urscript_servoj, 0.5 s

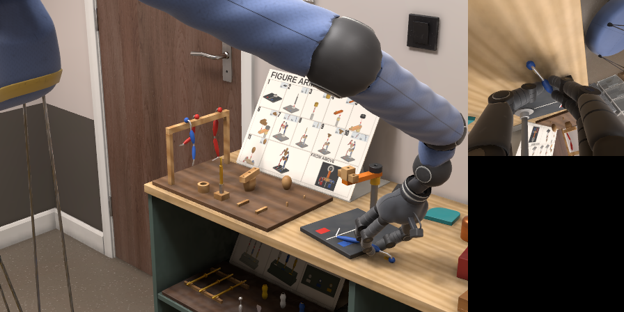R joints 32 67 -58 72 -55 19 -53, 640 -623 34, 14 50 -86, -78 59 22, 10, tips 0 -16 176, 15 13 178, -15 21 178. Torso joints 920. Base. Camera -769 -1289 825, 75 56 -35, 60 -80 -1
servoj([0.5558, 1.1728, -1.0168, 1.2539, -0.9596, 0.3308, -0.9324])
rq_move(238)
set_thumb([0.000, -0.016, 0.176])
set_index([0.015, 0.013, 0.178])
set_middle([-0.015, 0.021, 0.178])
set_torso([0.920])
set_base([0.000, 0.000, 0.0000])

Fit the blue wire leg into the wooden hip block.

servoj([0.5559, 1.1757, -1.0181, 1.2454, -0.9618, 0.3386, -0.9410])
rq_move(255)
set_thumb([0.000, -0.012, 0.175])
set_index([0.015, 0.007, 0.176])
set_middle([-0.015, 0.021, 0.179])
set_base([0.000, 0.000, -0.0001])
